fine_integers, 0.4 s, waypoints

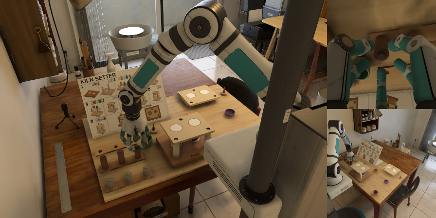R 457 371 98, 0 0 -100, 88 47 0, 45, tips 0 -31 147, 29 -9 147, 18 24 147, -18 24 147, -29 -10 147. Base. Camera -374 554 860, 77 -29 -57, -38 -93 -4
45666,37092,9825,16170,26927,38,4499,0,-3137,14682,2930,-944,14667,1790,2430,14669,-1754,2427,14674,-2925,-954,14667,0,0,0

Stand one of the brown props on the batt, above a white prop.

45641,37094,6711,16163,26925,78,2536,0,-2111,14687,2068,-692,14675,1234,1721,14677,-1245,1713,14682,-2063,-701,14676,6,17,2
